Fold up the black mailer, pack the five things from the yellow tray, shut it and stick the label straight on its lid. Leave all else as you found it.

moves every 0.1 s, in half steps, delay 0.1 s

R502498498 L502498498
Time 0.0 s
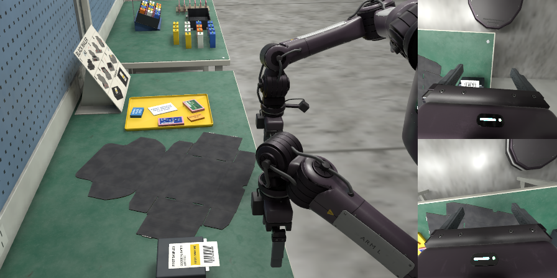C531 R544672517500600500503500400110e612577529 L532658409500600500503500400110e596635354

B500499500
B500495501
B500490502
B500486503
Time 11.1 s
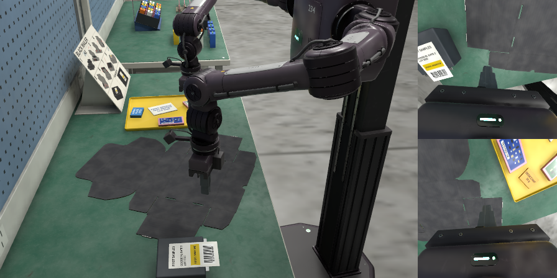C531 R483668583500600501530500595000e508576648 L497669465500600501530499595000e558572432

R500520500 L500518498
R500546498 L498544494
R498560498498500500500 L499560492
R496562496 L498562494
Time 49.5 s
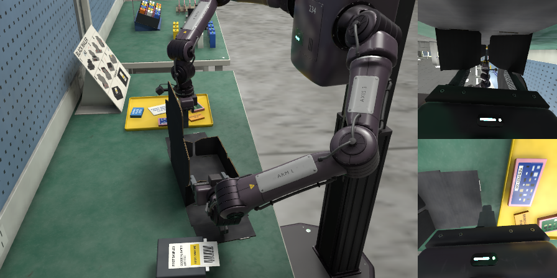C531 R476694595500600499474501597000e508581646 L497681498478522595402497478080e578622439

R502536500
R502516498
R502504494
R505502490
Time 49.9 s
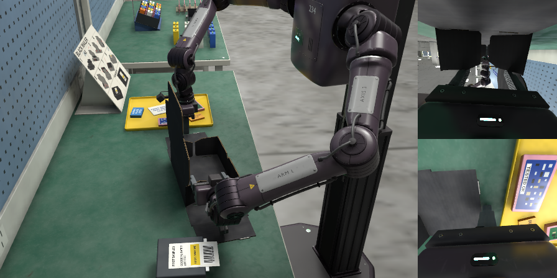C531 R476701594500600500474500597000e506584644 L497681498478522595402497478080e578622439

R505502488
R505500488500500500500
hold
R502498494
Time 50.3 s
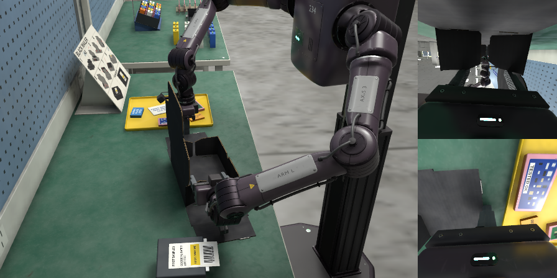C531 R477701593500600500475499597000e506585643 L497681498478522595402497478080e578622439

R502494494
R502488494
R503482492
R503476490
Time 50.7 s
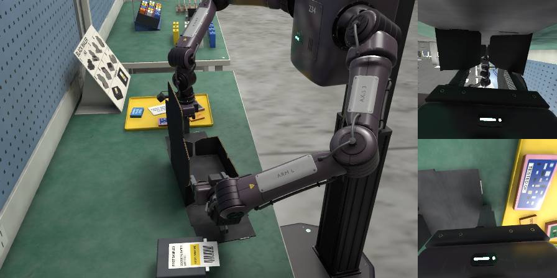C531 R477699593500600500475499597000e506584643 L497681498478522595403497478080e578622439

R505470488494500498500
R505466482486500497500
R508464476480500495500
R508460468478500495500
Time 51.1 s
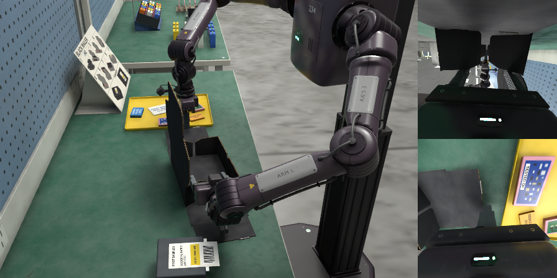C531 R477693592501600495475505597000e508582647 L497681498478522595403497478080e578622439

R511460459476498494500
R513464449476498494500
R516472441476500492500
R516482439476500492500e500502500
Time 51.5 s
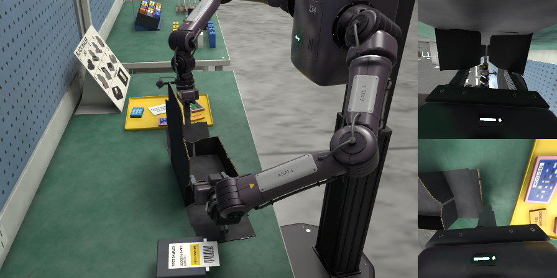C531 R479685584505598478475522594000e511580652 L497681498478523595403497478080e578622439

R516490439476500494500e498504498
R516496445476500494500
R510496471480500495500
R500494504484500497500
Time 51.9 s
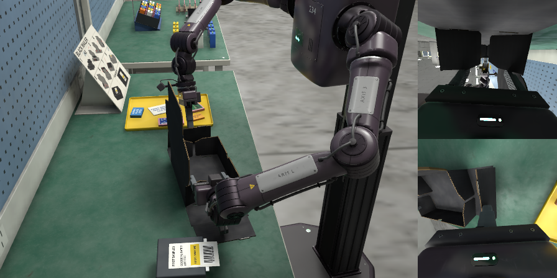C531 R482683572510592462477539589000e512581652 L497681498478522595402497478080e578622439

R489494545480500495500
R481498575476500494500
R481510571478500495500
R487520551484500495500
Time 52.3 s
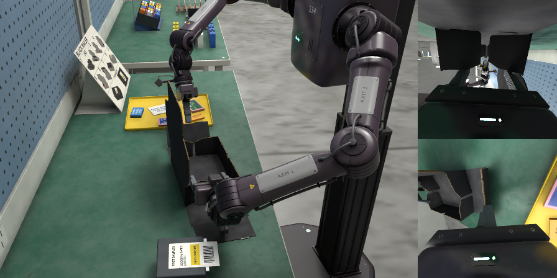C531 R480682583513585449478553582000e518582659 L497681498478522595403497478080e578622439

R489526539488500497500
R492532534488500497500
R499558508
R506578474
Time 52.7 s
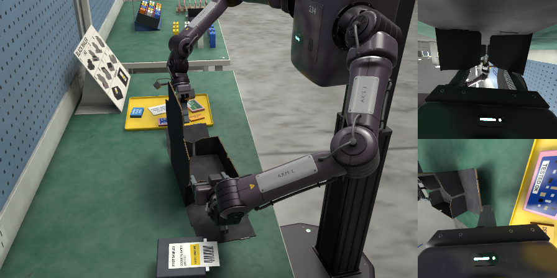C531 R477690591515579441480561576000e521585661 L497681498478522595403497478080e578622439

R513554451
R516516441
R516498445e485502483
R513494455
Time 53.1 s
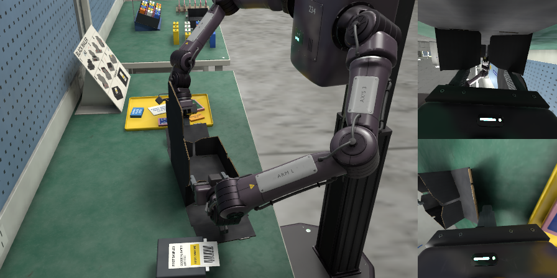C531 R480699581516579440480562576000e516592655 L497681498478522595402497478080e578622439

R508488470
R505480484500500500520
R505468484
R507460478498500500540
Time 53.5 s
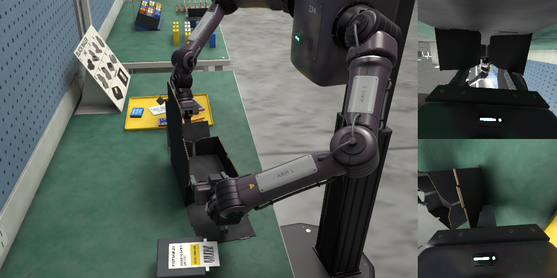C531 R481696576515579441480561577000e515591654 L497681498478522595403497478081e578622439

R508456470498500504540
R510452463497498510540
R509454456495498516528
R507462458495500522500
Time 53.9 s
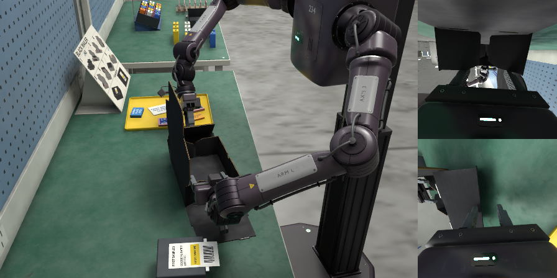C531 R483686570511579440477561576050e517587657 L497681498478523595403497478079e578622439

R503470456492500528500
R497478452492500530500
R495486446492500530500
R496494442492500530500
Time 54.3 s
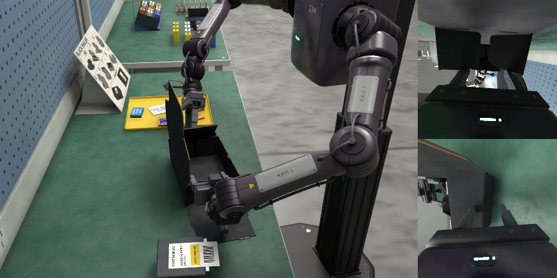C531 R483680560495576435464559572056e519587660 L497681498478523595402498478079e577622439

R510504441498502524500
R522514443507506518500e472516466
R521520459517508513500
R509524479527512510494
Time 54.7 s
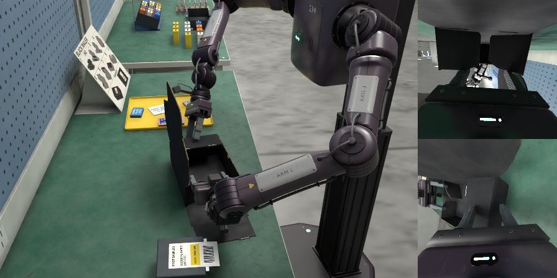C531 R485682547480575437456551574056e516591655 L497681498478523595402498478080e577621439

R501526490534516508500
R498526496534516508480
R498528498532516508500
R503532492530514506490 L510520501496500494506
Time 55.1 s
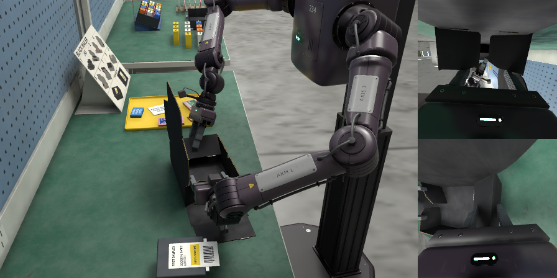C531 R484686547468586460464527589039e508592645 L497681498478523595402498478080e577621439

R502534494530512506487 L510516499
R500534496526512504490 L508512499
R500536496520510501492 L508506499
R500534502514506501500 L506502498
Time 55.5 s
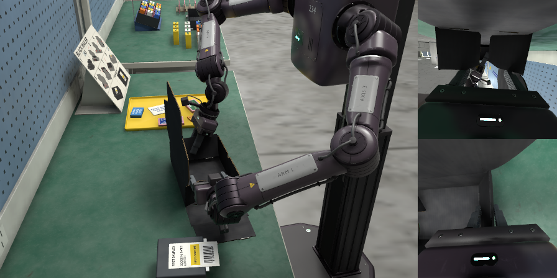C531 R483691548460590484472505596027e502596630 L497681498478524595403498478081e578621439

R502540504508504501500
R502544506502500498475
R501530510
R501524512
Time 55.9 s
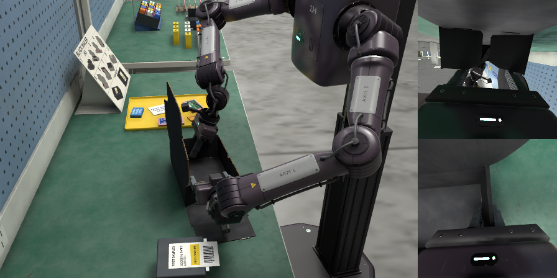C531 R483695549458590490475499597020e501598624 L498681498478524595402499478085e578621438

R501522508
hold
hold
hold
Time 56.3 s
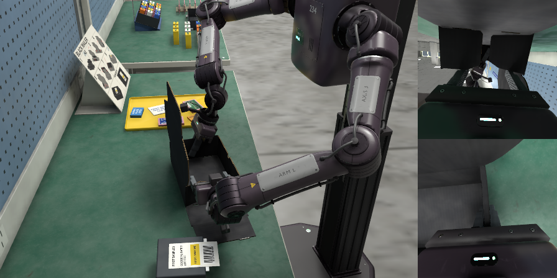C531 R482696550460591490475500597010e501598625 L498681498478524595402499478085e578621438

hold
hold
hold
hold
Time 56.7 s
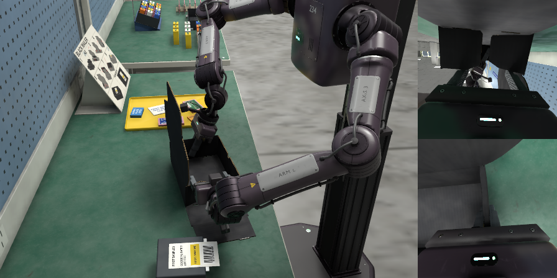C531 R482696550460591490475500597009e501598625 L498681498479524595402499478085e578621438

hold
hold
hold
R502520502500500502508
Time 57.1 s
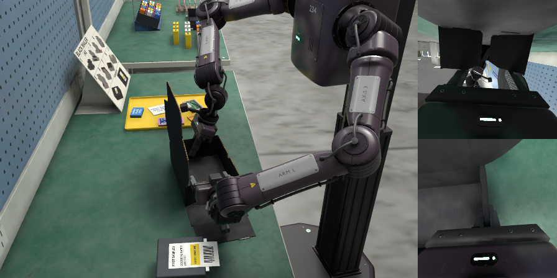C531 R482696550460591490475500597009e501598625 L498681498479524595402499478085e578621438

R502522502
R502526502
R502530502
R502528502498498504508
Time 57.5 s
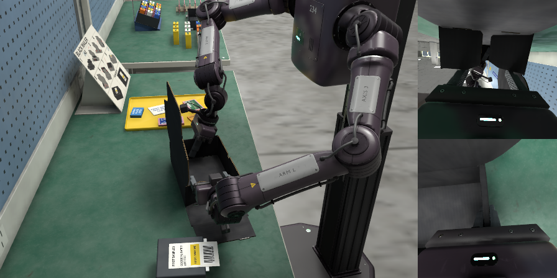C531 R483697550461591490475500597010e501599625 L498681498478524595402499478085e578621438

R500528500
R500526502
R500524502498498506508
hold
hold
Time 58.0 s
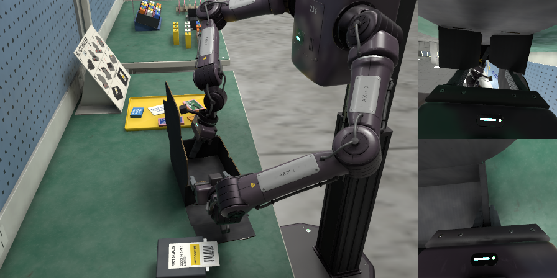C531 R483697550462592491475500597011e501599625 L498681498478524595402499478086e578621438

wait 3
R500518502
R500514502 L504500500498500498460
R500508502 L513482487484496495460
R500504502 L522464473470496494460
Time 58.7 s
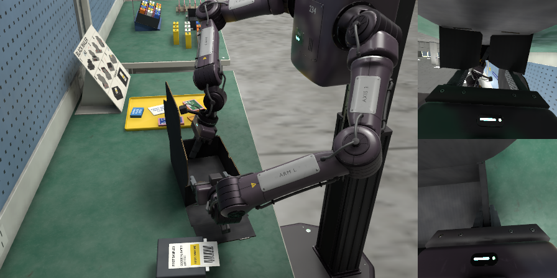C531 R483697550462592490475500597010e501599625 L498680497478527594403500478086e579621438

L526468468462508504460
L520486467459520515460
R500508504 L514498463459526519460
L513502459457528517460
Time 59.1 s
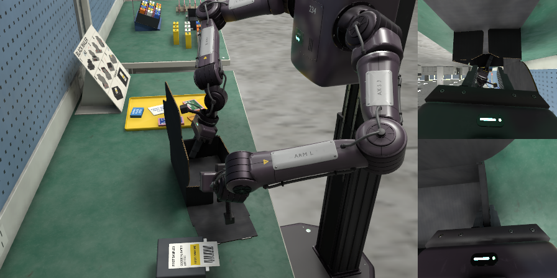C531 R483697550461591490474500597010e501599625 L503675489483552584402488487037e586612431

L513500457457528517470
L515500457459528519500
L513502457459528519500
L513504457457528517500
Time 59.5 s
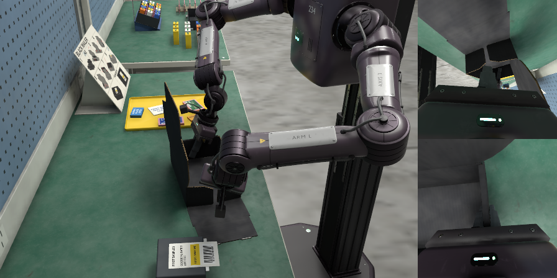C531 R483697550461592490474500597010e501599626 L506676479489574566405474515000e585605427

L511504459457528517500
L511506459459530517500
L513508459465536514500
L515510459469540508500
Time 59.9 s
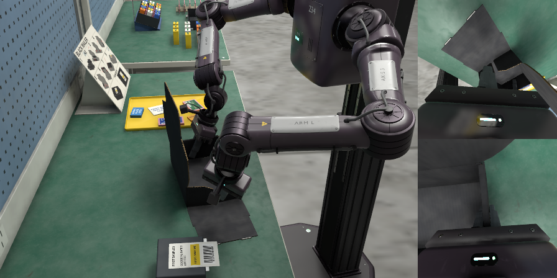C531 R483697550461591490474500597010e501599626 L508677469491590542416471545000e585600425

L517514459472544504500
L517516461474546504500e478486501
L516518463474546504500e480486501
L514518463472546504500e484492501
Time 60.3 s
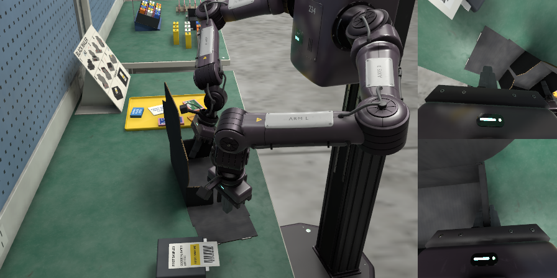C531 R483697550461591490474500597010e501599626 L511680459498597523438480576000e582597425

Re498498496 L514518465472546502500e482488501
L512522469474544502500e484490501
L510542475480532503500
L509558481488520501500
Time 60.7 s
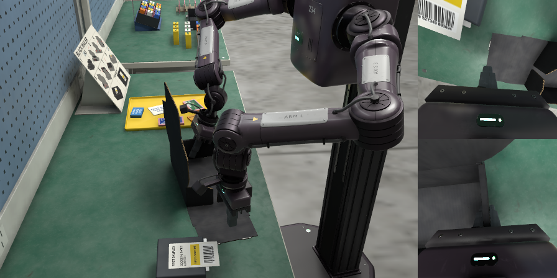C531 R483697550461591490474500597010e501598625 L514686451500600504468497595000e579594425

L507540488494510502500
hold
hold
L500498502
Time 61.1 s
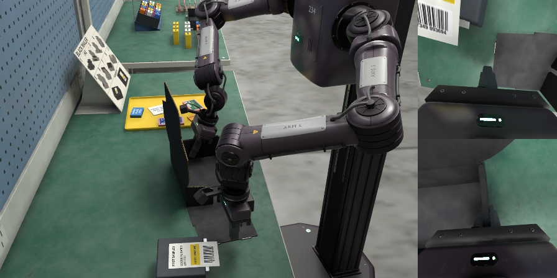C531 R483697550461591490474500597010e501598625 L515693449500600500475500597000e579597426

L500502502
L504524504
L508544506500498500500
L506536506
